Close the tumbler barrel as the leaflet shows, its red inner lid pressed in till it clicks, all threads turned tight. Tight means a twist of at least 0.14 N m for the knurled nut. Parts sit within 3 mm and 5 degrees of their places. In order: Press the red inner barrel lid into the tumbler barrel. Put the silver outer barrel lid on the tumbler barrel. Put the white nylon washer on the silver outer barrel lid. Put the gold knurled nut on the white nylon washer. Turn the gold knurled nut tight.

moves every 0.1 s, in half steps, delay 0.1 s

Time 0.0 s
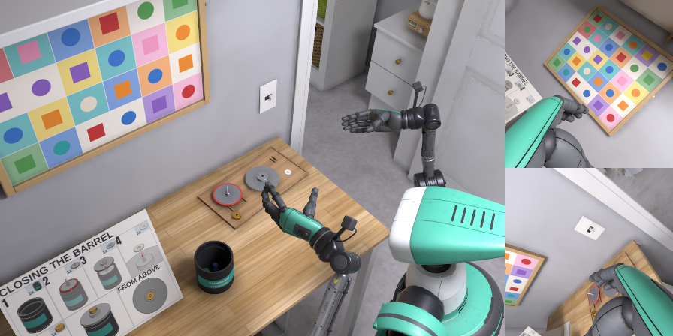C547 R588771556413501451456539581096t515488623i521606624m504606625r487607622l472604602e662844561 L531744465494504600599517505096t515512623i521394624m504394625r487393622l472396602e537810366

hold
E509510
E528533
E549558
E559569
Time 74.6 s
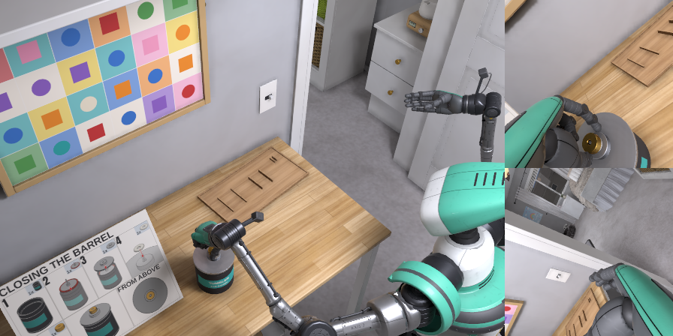C547 R640771584403501474477539589096t515488623i521606624m504606625r487607622l472604602e713844571 L482814471500600501560500420013t503473624i527435625m507455569r490459562l479459556e547812404

Lt509499499i491501499
Lt505491498i497509498
Lt503485497i501515497
Lt499486497i502514497
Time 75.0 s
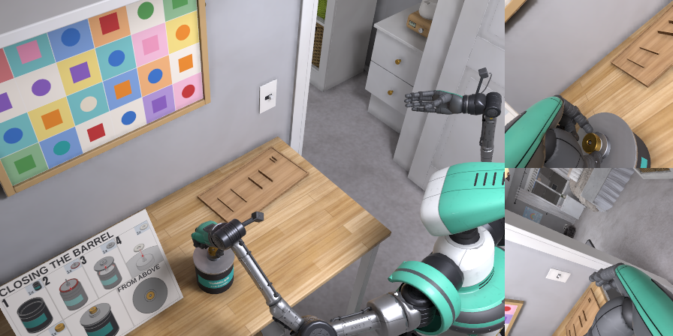C547 R640771584403501474477539589096t515488623i521606624m504606625r487607622l472604602e713844571 L482814471500600501560500420013t514473623i516435624m507455569r490459562l479459556e547812404

Lt498487497
Lt498486497i503514496
Lt498486497i504514496
Lt497484497i504514496
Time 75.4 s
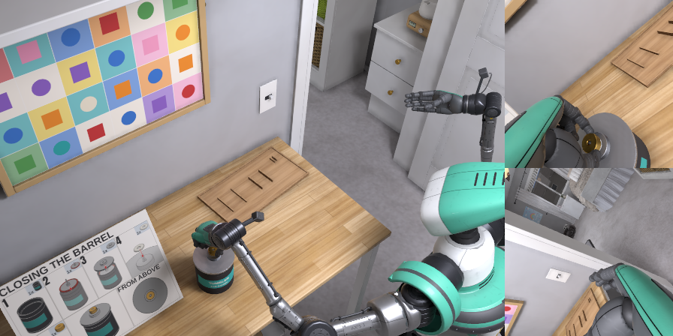C547 R640771584403501474477539589096t515488623i521606624m504606625r487607622l472604602e713844571 L482814471500600501560501420012t512472624i517436625m507455569r490459562l479459556e547812404

Lt497483497i504514496
Lt498483497i503514496
Lt499482497i501514496
Li499513496
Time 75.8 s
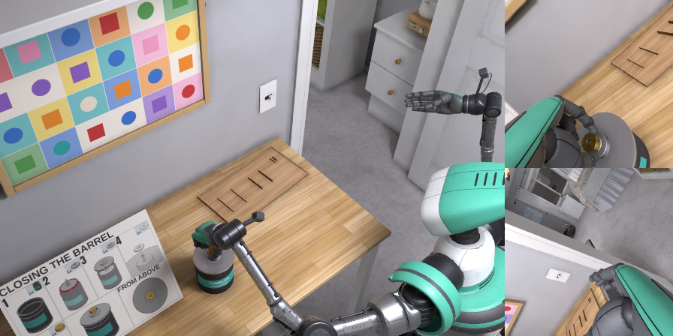C547 R640771584403501474476539589096t515488623i521606624m504606625r487607622l472604602e713844571 L482814470500600501560500420007t506470624i525441624m507455569r490459562l479459556e547812404

Lt495496499i503501500
Lt495499500i504498501
Lt495501500i505496501
Lt498502500i502495500
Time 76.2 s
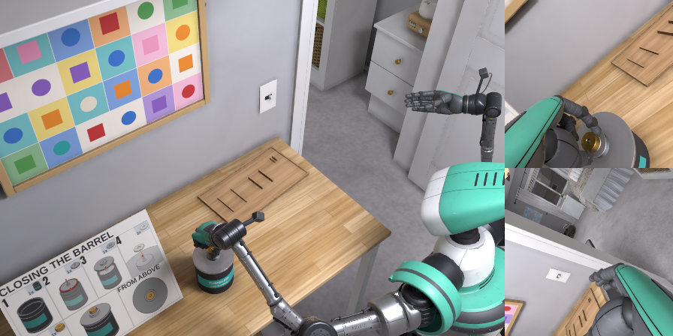C547 R640771584403501474477539589096t515488623i521606624m504606625r487607622l472604602e713844571 L482814470500600501560500420005t498469624i530442625m507455569r490459562l479459556e547812404

Lt505506500i496493500
Lt512508500i489492500
Lt515507500i486493500
Lt512502499i489498499
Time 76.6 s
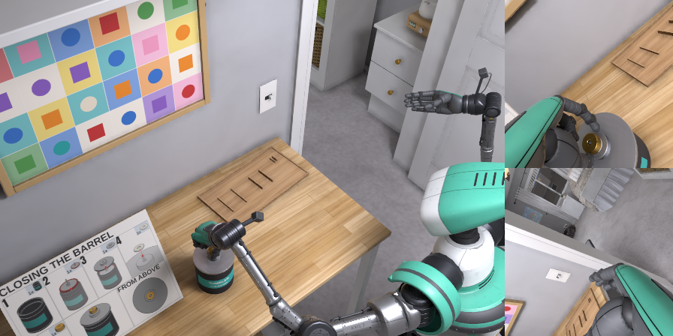C547 R640771584403501474477539589096t515488623i521606624m504606625r487607622l472604602e713844571 L482814471500600501560500420015t506475624i523433625m507455569r490459562l479459556e547812404

Lt507494499i495506499
Lt503487498i499513498
Lt501485497i501515497
Lt498487497i502513497
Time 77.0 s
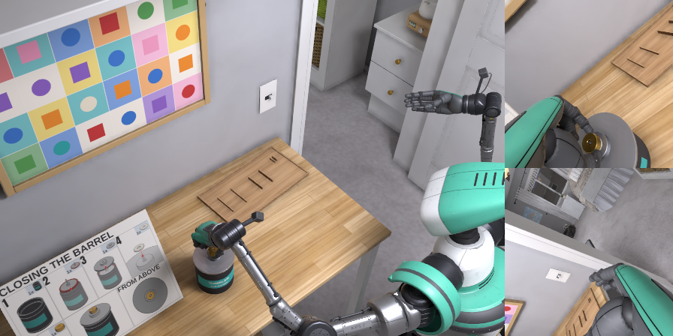C547 R640771584403501474477539589096t515488623i521606624m504606625r487607622l472604602e713844571 L482814471500600501560500420012t515473624i515436625m507455569r490459562l479459556e547812404

Lt497487497i503513496
Lt497486497i504513496
Lt497485497i504513496
Lt497484497i504514496
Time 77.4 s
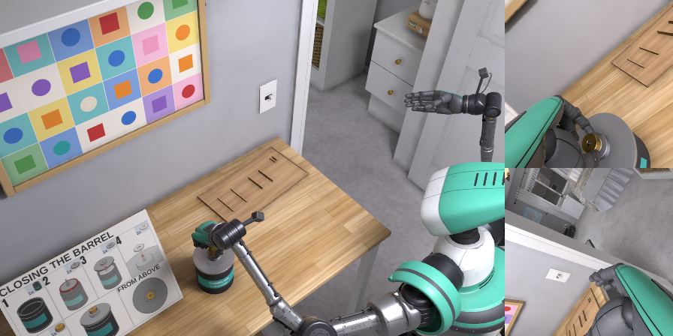C547 R640771584403501474477539589096t515488623i521606624m504606625r487607622l472604602e713844571 L482814471500600501560500420011t511472624i518437625m507455569r490459562l479459556e547812404

Lt498483497i503514496
Lt499482497i502514496
Li501514496
Lt502483497
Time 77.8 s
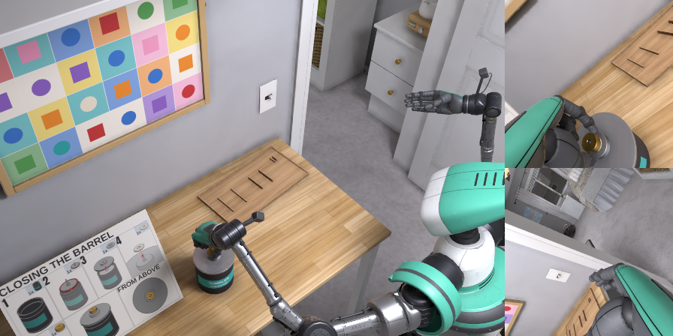C547 R640771584403501474476539589096t515488623i521606624m504606625r487607622l472604602e713844571 L482814470500600501560500420006t504469624i525441625m507455569r490459562l479459556e547812404

Lt496498499i504500500
Lt495500500i505497501
Lt496502500i504495501
Lt502504500i499493500
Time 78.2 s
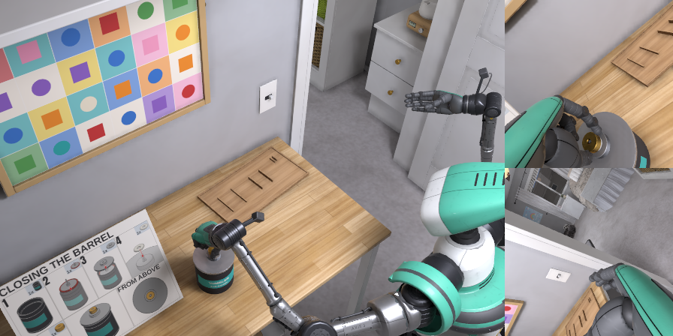C547 R640771584403501474477539589096t515488623i521606624m504606625r487607622l472604602e713844571 L482814470500600501560500420005t498468624i531441625m507455569r490459562l479459556e547812404

Lt509507500i491492500
Lt515508500i486493500
Lt514504500i487496500
Lt509498499i493503499
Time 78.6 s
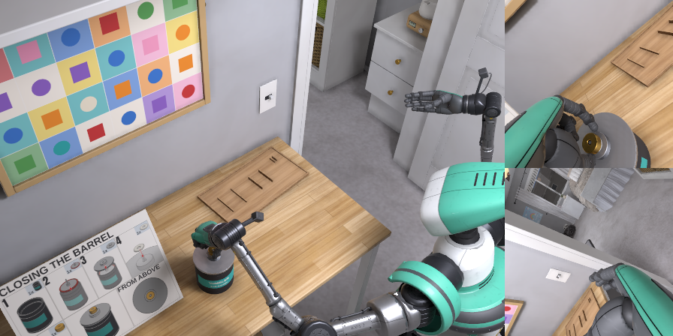C547 R640771584403501474477539589096t515488623i521606624m504606625r487607622l472604602e713844571 L482814471500600501560500420017t509476624i520432625m507455569r490459562l479459556e547812404

Lt504490498i498510498
Lt502485497i501515497
Lt498486497i501514497
Li502513496
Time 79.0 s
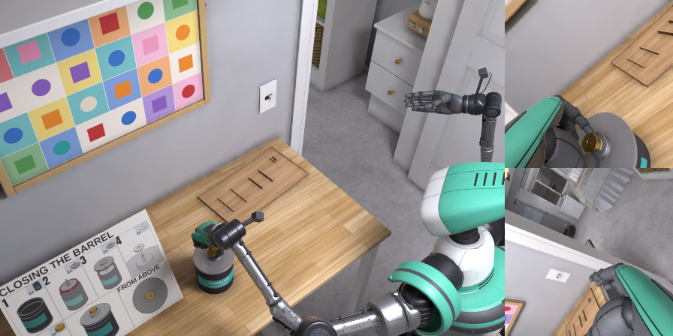C547 R640771584403501474477539589096t515488623i521606624m504606625r487607622l472604602e713844571 L482814471500600501560500420012t515472624i516436625m507455569r490459562l479459556e547812404

Lt497486497i503513496
Lt497485497i505513496
Lt497484497i505513496
Lt498483497i504514496
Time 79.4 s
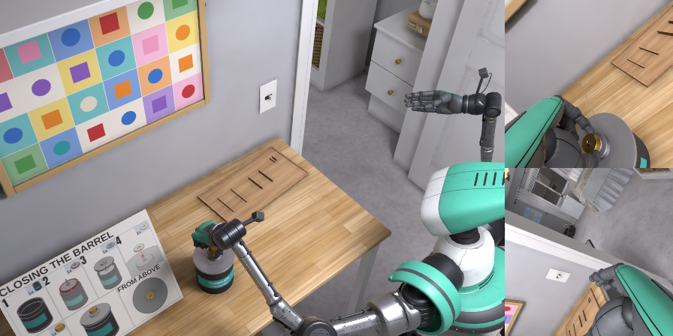C547 R640771584403501474477539589096t515488623i521606624m504606625r487607622l472604602e713844571 L482814471500600501560500420011t510472624i519437625m507455569r490459562l479459556e547812404

Lt499483497i502514496
Lt500483497i500514496
Lt502483497i499514496
Lt496497500i503501500
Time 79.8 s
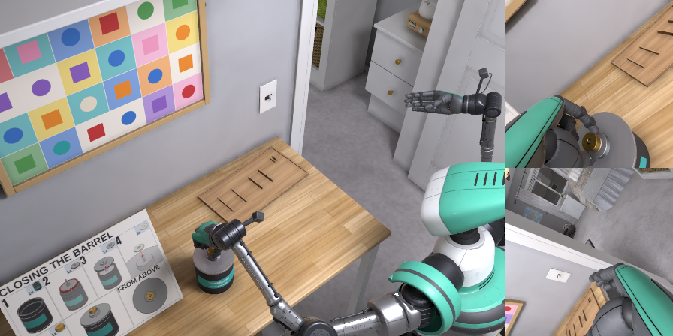C547 R640771584403501474476539589096t515488623i521606624m504606625r487607622l472604602e713844571 L482814470500600501560500420004t502468624i526442625m507455569r490459562l479459556e547812404

Lt495499500i505498500
Lt495500499i505496500
Lt499502499i501494500
Lt506506500i494492500
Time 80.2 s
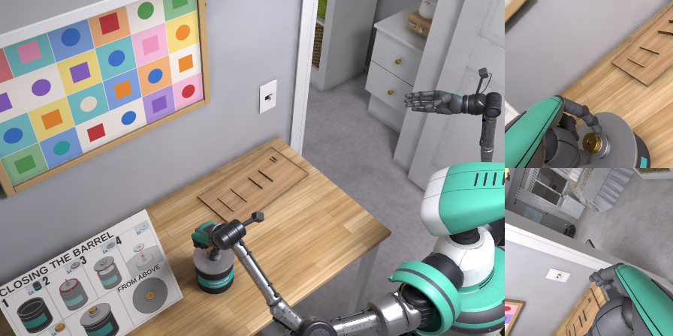C547 R640771584403501474477539589096t515488623i521606624m504606625r487607622l472604602e713844571 L482814471500600501560500420006t497469624i531440625m507455569r490459562l479459556e547812404

Lt514508500i488492500
Lt515507500i486494500
Lt511501500i491500500
Lt505493499i496508499
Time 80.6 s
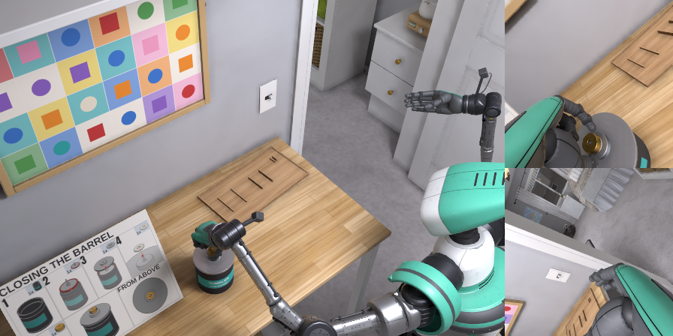C547 R640771584403501474477539589096t515488623i521606624m504606625r487607622l472604602e713844571 L482814471500600501560501420018t511476624i518431625m507455569r490459562l479459556e547812404

Lt503486497i500514497
Lt502485497i501514497
Lt498486497i502513497
Li503513496
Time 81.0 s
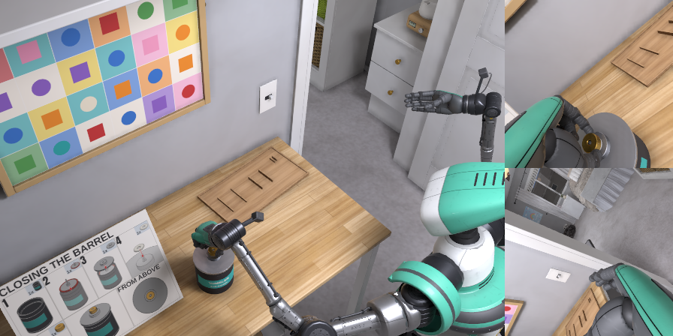C547 R640771584403501474477539589096t515488623i521606624m504606625r487607622l472604602e713844571 L482814471500600501560501420012t514472624i515436625m507455569r490459562l479459556e547812404

Lt497486497i504514496
Lt497485497i504514496
Lt497483497i504514496
Lt498482497i503515496
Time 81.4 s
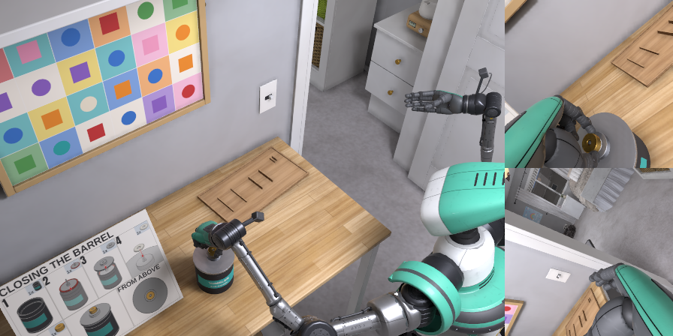C547 R640771584403501474477539589096t515488623i521606624m504606625r487607622l472604602e713844571 L482814471500600501560500420010t508472624i521438625m507455569r490459562l479459556e547812404

Lt500482497i502515496
Lt502482497
Li499513496
Lt496498500i504499500
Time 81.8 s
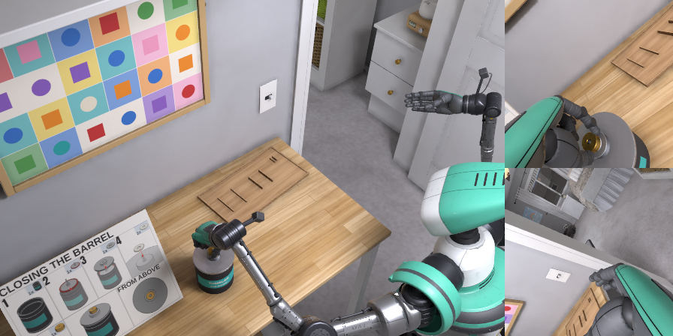C547 R640771584403501474476539589096t515488623i521606624m504606625r487607622l472604602e713844571 L482814470500600501560500420003t501467624i527443625m507455569r490459562l479459556e547812404

Lt495501500i506496500
Lt497502499i503494500
Lt503505499i497492500
Lt511507500i490492500
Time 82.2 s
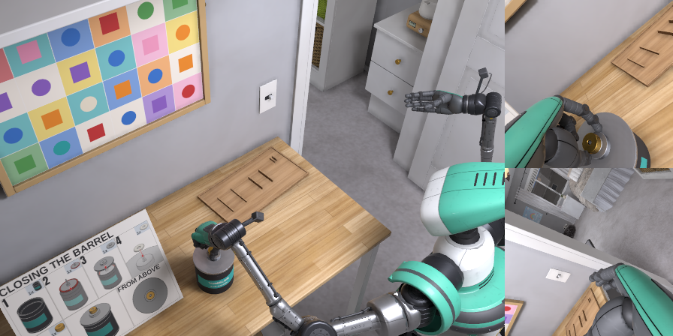C547 R640771584403501474477539589096t515488623i521606624m504606625r487607622l472604602e713844571 L482814471500600501560500420008t498470624i530437625m507455569r490459562l479459556e547812404

Lt515507500i486493500
Lt513503500i489498500
Lt508496499i494505499
Lt504489498i499512498
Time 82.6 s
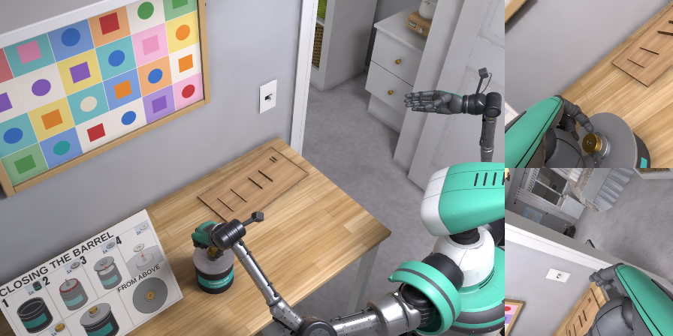C547 R640771584403501474477539589096t515488623i521606624m504606625r487607622l472604602e713844571 L482814471500600501560500420016t514475624i516433625m507455569r490459562l479459556e547812404

Lt502485497i501515497
Lt498486497
Li503513496
Lt497486497
Lt497485497i504514496
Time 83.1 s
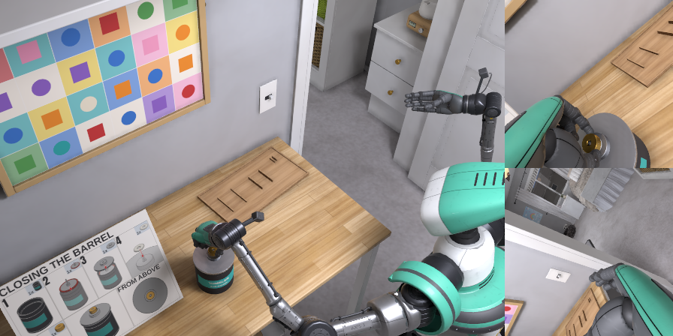C547 R640771584403501474477539589096t515488623i521606624m504606625r487607622l472604602e713844571 L482814471500600501560500420011t513472624i517436625m507455569r490459562l479459556e547812404

Lt497484497i504514496
Lt497483497
Lt498482497i502514496
L498502501t500482497i501514496
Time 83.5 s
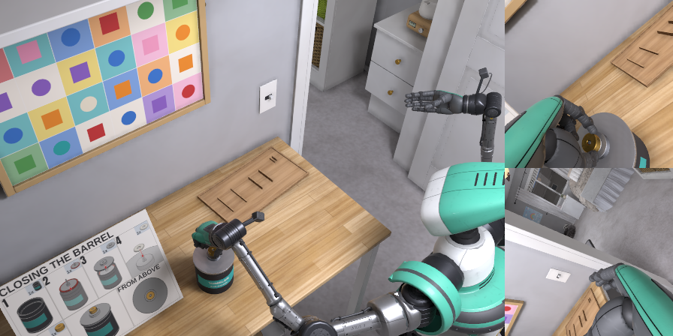C547 R640771584403501474476539589096t515488623i521606624m504606625r487607622l472604602e713844571 L482814471500600501560500420008t506470624i523440624m507455569r490459562l479459556e547812404

Lt502483497
Lt496498500i503499501
Lt495501500i505495501
Lt496502500i505494501
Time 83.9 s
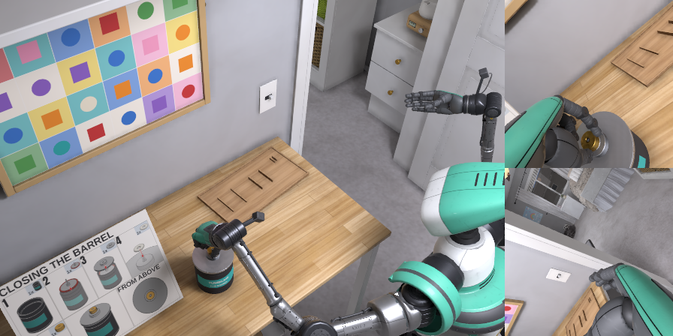C547 R640771584403501474476539589096t515488623i521606624m504606625r487607622l472604602e713844571 L482814470500600501560500420003t500468624i528444624m507455569r490459562l479459556e547812404

Lt500503499i500493500
Lt508506500i492492500
Lt514507500i486492500
Lt515506500i487495500
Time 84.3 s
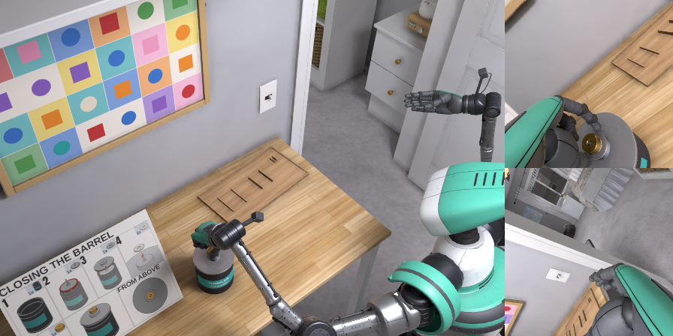C547 R640771584403501474477539589096t515488623i521606624m504606625r487607622l472604602e713844571 L482814471500600501560500420013t502473624i526434625m507455569r490459562l479459556e547812404

Lt510499499i492502499
Lt505491498i497509498
Lt502485497i500515497
Lt499486497i502514497
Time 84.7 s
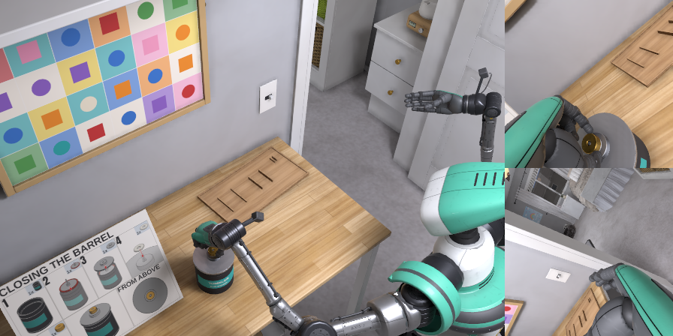C547 R640771584403501474477539589096t515488623i521606624m504606625r487607622l472604602e713844571 L482814471500600501560500420012t514473623i516436624m507455569r490459562l479459556e547812404

Lt498487497
Lt497487497i503513496
Lt497486497i503513496
Lt497485497i504513496
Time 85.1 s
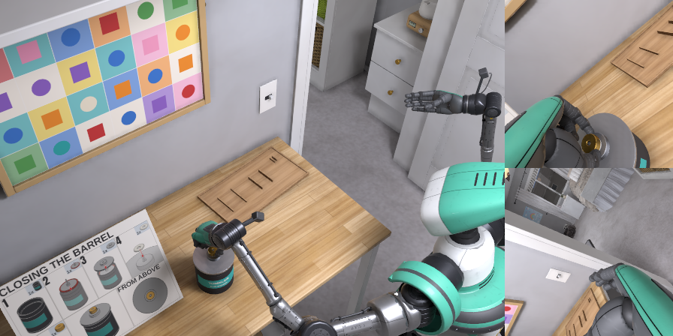C547 R640771584403501474477539589096t515488623i521606624m504606625r487607622l472604602e713844571 L482814471500600501560501420011t511472624i517437625m507455569r490459562l479459556e547812404

Lt497483497i504513496
Lt498483497i504514496
Lt499482497i502514496
Lt501482497i500514496
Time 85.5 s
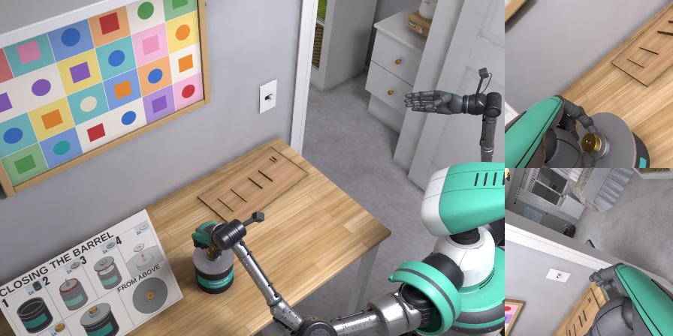C547 R640771584403501474476539589096t515488623i521606624m504606625r487607622l472604602e713844571 L482814470500600501560500420007t505470624i525441624m507455569r490459562l479459556e547812404

Lt496496500i503501501
Lt496499500i505498501
Lt495500499i505496500
Lt498502500i502495500
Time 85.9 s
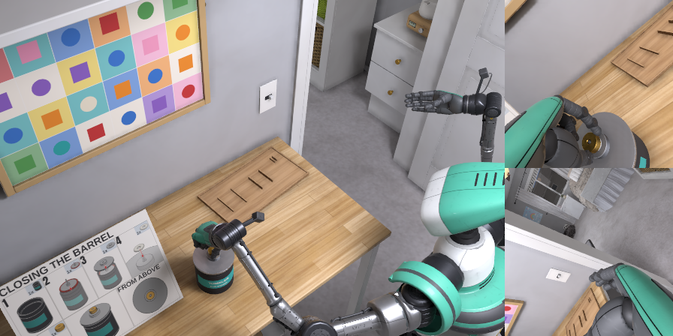C547 R640771584403501474477539589096t515488623i521606624m504606625r487607622l472604602e713844571 L482814471500600501560500420006t498469624i531441625m507455569r490459562l479459556e547812404

Lt505505500i496493500
Lt512507500i489492500
Lt516506500i486493500
Lt512502499i489498499
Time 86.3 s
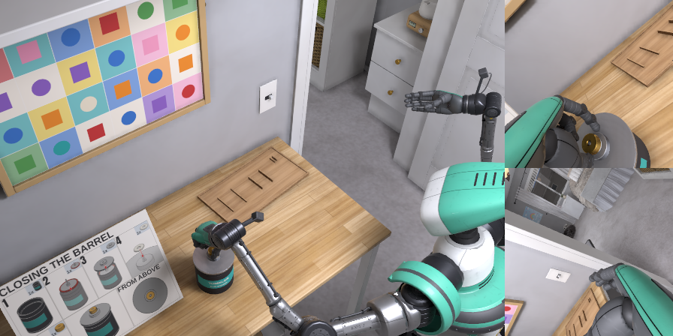C547 R640771584403501474477539589096t515488623i521606624m504606625r487607622l472604602e713844571 L482814471500600501560500420015t505475624i524433625m507455569r490459562l479459556e547812404

Lt507495499i495506499
Lt503487498i499513498
Lt502485497i501515497
Lt498486497i502513497
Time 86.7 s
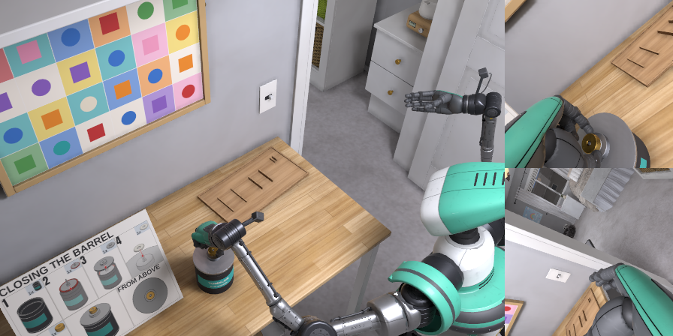C547 R640771584403501474477539589096t515488623i521606624m504606625r487607622l472604602e713844571 L482814471500600501560500420012t515473624i515436625m507455569r490459562l479459556e547812404

Li503513496
Lt497486497i504513496
Lt497485497i504513496
Lt497484497i504513496
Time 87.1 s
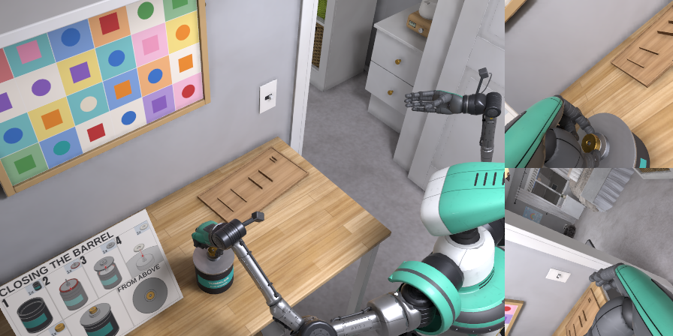C547 R640771584403501474477539589096t515488623i521606624m504606625r487607622l472604602e713844571 L482814471500600501560500420011t511472624i518437625m507455569r490459562l479459556e547812404

Lt498483497i503514496
Lt499482497i502514496
Li500513496
Lt503483497i499512496
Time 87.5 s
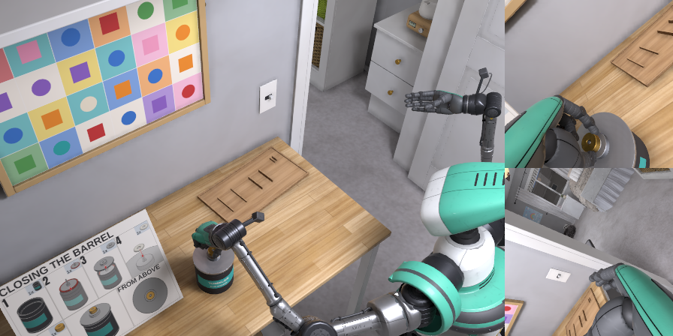C547 R640771584403501474476539589096t515488623i521606624m504606625r487607622l472604602e713844571 L482814470500600501560500420005t503469624i526442624m507455569r490459562l479459556e547812404

Lt496498500i503499501
Lt495501500i505496501
Lt496502500i504495501
Lt502504500i499493500
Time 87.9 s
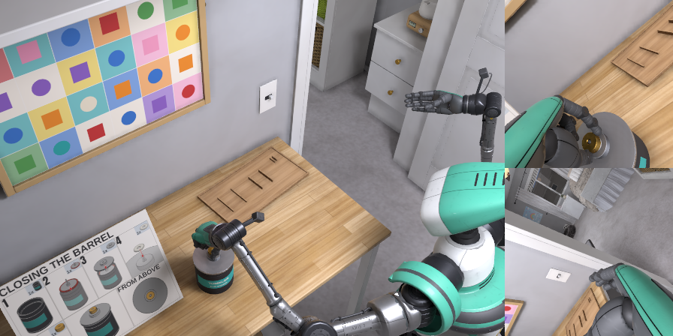C547 R640771584403501474477539589096t515488623i521606624m504606625r487607622l472604602e713844571 L482814471500600501560500420006t497469624i531440625m507455569r490459562l479459556e547812404

L500500500t509507500i491492500
Lt515507500i486492500
Lt514504499i487496499
Lt509497499i493503499
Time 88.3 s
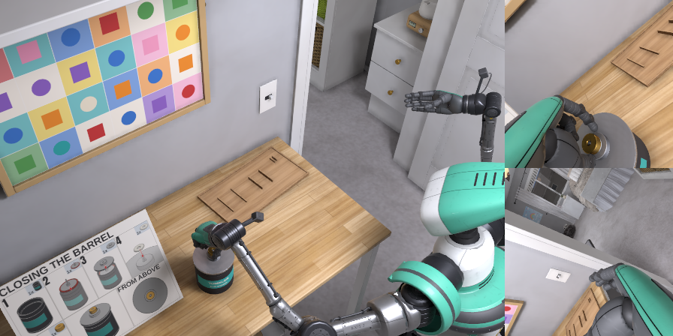C547 R640771584403501474477539589096t515488623i521606624m504606625r487607622l472604602e713844571 L482814471500600501560501420017t509476625i520432625m507455569r490459562l479459556e547812404

Lt504490498i498511498
Lt502485497i501515497
Lt499486497i502514497
Lt498486497
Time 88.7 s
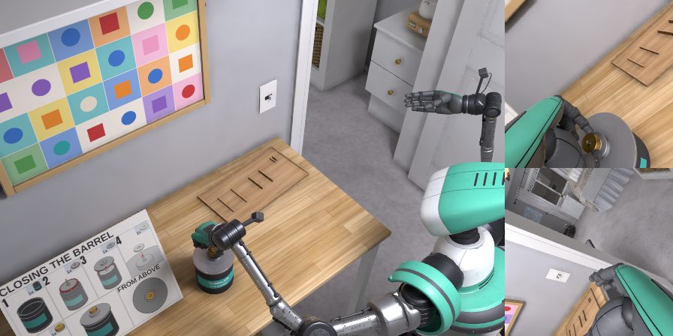C547 R640771584403501474477539589096t515488623i521606624m504606625r487607622l472604602e713844571 L482814471500600501560501420012t514473624i515436625m507455569r490459562l479459556e547812404

Lt497486497i503513496
Lt497485497i504514496
Lt497484497i505514496
Lt498483497i505514496
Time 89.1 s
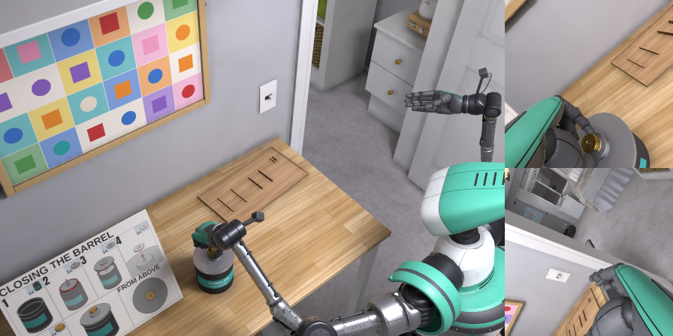C547 R640771584403501474477539589096t515488623i521606624m504606625r487607622l472604602e713844571 L482814471500600501560501420011t510472624i519437625m507455569r490459562l479459556e547812404

Lt499482497i503514496
Lt501482497i501514496
hold
Lt497497499i503500500
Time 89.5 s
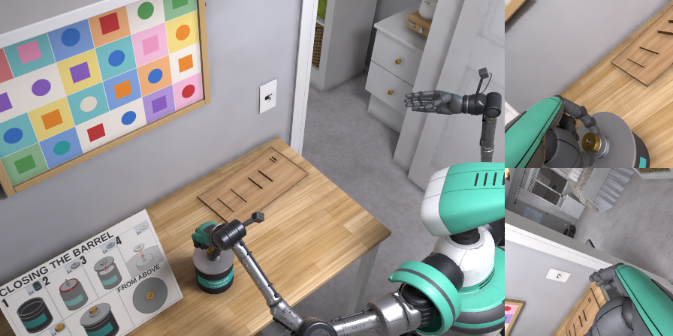C547 R640771584403501474476539589096t515488623i521606624m504606625r487607622l472604602e713844571 L482814470500600501560500420003t502467624i527443624m507455569r490459562l479459556e547812404

Lt496500500i504497500
Lt496501500i505496500
Lt499503500i501494500
Lt506506500i494492501
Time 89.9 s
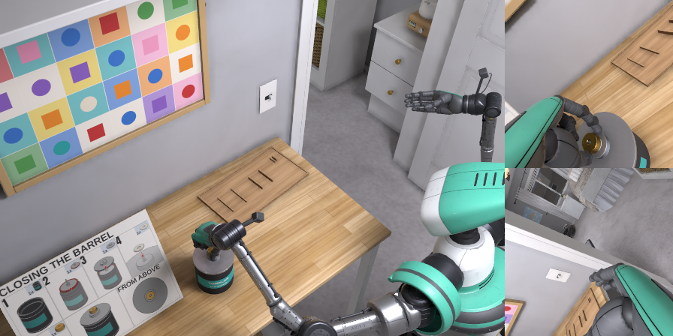C547 R640771584403501474477539589096t515488623i521606624m504606625r487607622l472604602e713844571 L482814471500600501560500420006t497469624i532440624m507455569r490459562l479459556e547812404

Lt513507500i487492501
Lt515506500i486494500
Lt511501499i491500499
Lt505493498i496508498
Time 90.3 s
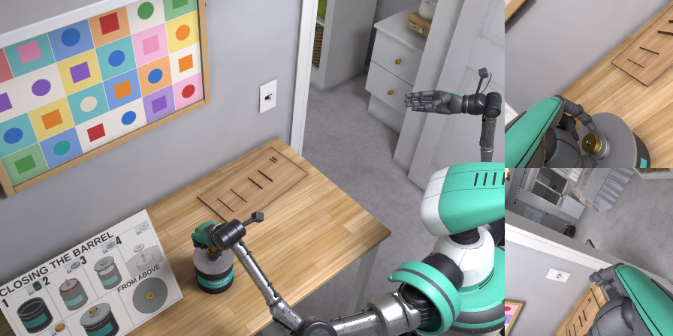C547 R640771584403501474477539589096t515488623i521606624m504606625r487607622l472604602e713844571 L482814471500600501560500420018t511476624i518431625m507455569r490459562l479459556e547812404

Lt503486497i500514497
Lt502485497i501514497
Lt498486498i502513497
Lt498486497i503513496
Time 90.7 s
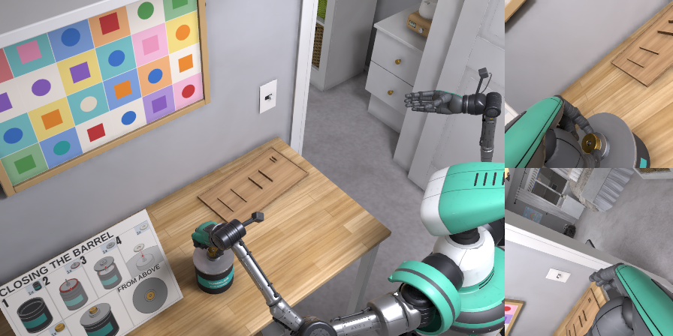C547 R640771584403501474477539589096t515488623i521606624m504606625r487607622l472604602e713844571 L482814471500600501560501420012t514472624i515436625m507455569r490459562l479459556e547812404

Lt497486497i504514496
Lt497485497i504514496
Lt497484497i504514496
Lt497483497i503514496
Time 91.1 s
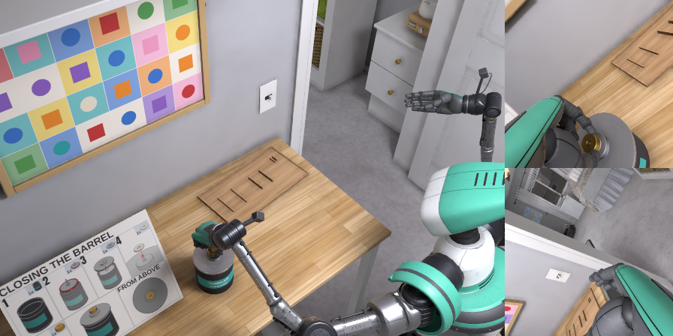C547 R640771584403501474477539589096t515488623i521606624m504606625r487607622l472604602e713844571 L482814471500600501560500420010t509472624i521439625m507455569r490459562l479459556e547812404

Lt498482497i502514496
Lt500482497i500513496
Li499512496
Lt496499500i504497501
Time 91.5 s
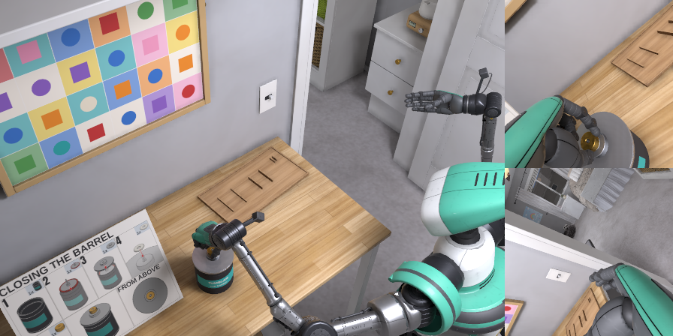C547 R640771584403501474476539589096t515488623i521606624m504606625r487607622l472604602e713844571 L482814470500600501560500420001t501466624i527445624m507455569r490459562l479459556e547812404

Lt495502500i506494501
Lt497504500i504492501
Lt503505499i498492500
Lt511507500i490492500
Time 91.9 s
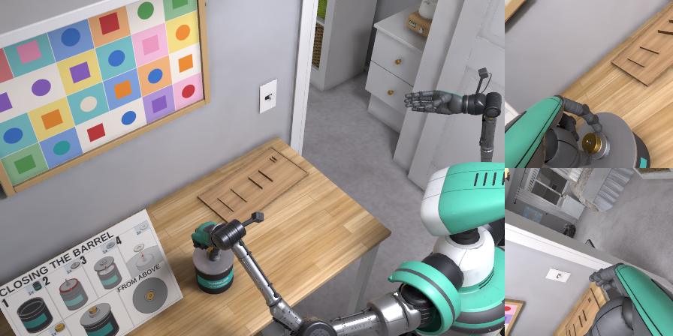C547 R640771584403501474477539589096t515488623i521606624m504606625r487607622l472604602e713844571 L482814471500600501560500420009t498470624i531437625m507455569r490459562l479459556e547812404

Lt515507500i486493500
Lt513503500i488497500
Lt508496499i494504499
Lt504488498i499512498
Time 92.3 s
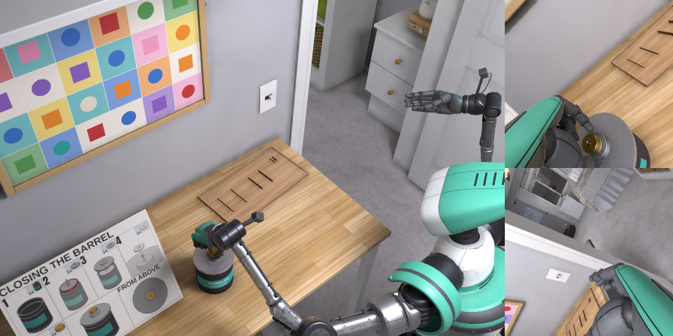C547 R640771584403501474477539589096t515488623i521606624m504606625r487607622l472604602e713844571 L482814471500600501560501420016t514475624i516432624m507455569r490459562l479459556e547812404

Lt502485497i501515497
Lt498487497i502513497
Lt497487497
Li503513496
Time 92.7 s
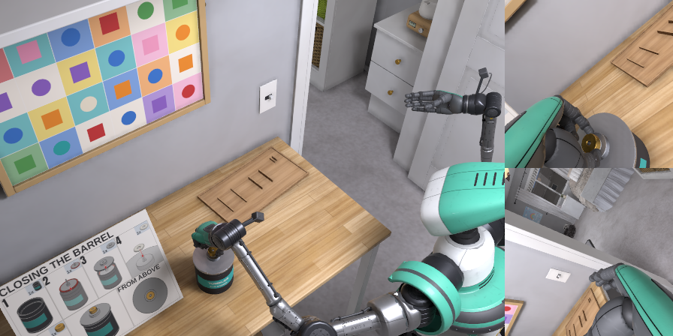C547 R640771584403501474477539589096t515488623i521606624m504606625r487607622l472604602e713844571 L482814471500600501560501420011t513472624i517437625m507455569r490459562l479459556e547812404

Lt497485497i504513496
Lt497484497i504513496
Lt497483497i503514496
Lt498483497i502514496
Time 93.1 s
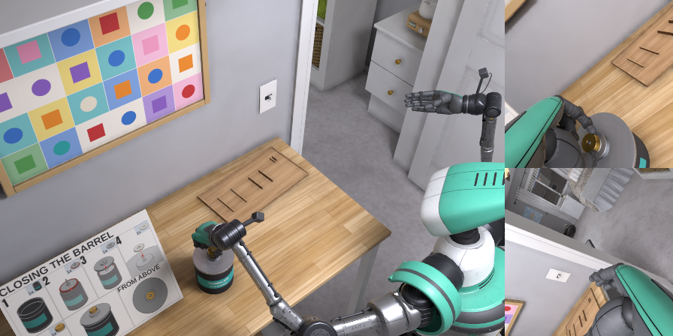C547 R640771584403501474476539589096t515488623i521606624m504606625r487607622l472604602e713844571 L482814470500600501560500420009t507471624i523439625m507455569r490459562l479459556e547812404

Lt500482497i501514496
hold
Lt496497500i503499501
Lt495500500i505496501
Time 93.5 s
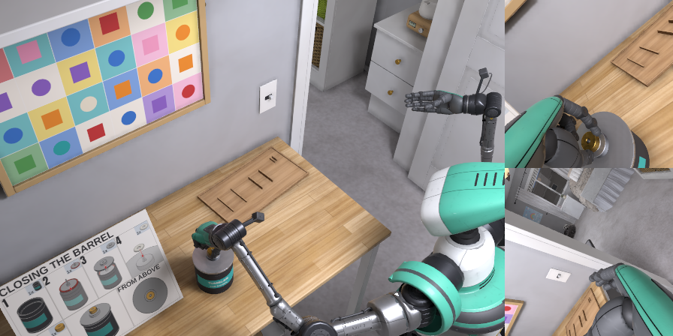C547 R640771584403501474476539589096t515488623i521606624m504606625r487607622l472604602e713844571 L482814470500600501560500420003t501467624i528444624m507455569r490459562l479459556e547812404

Lt496501500i505495501
Lt501503499i501494500
Lt508506500i493492500
Lt514508500i486492500
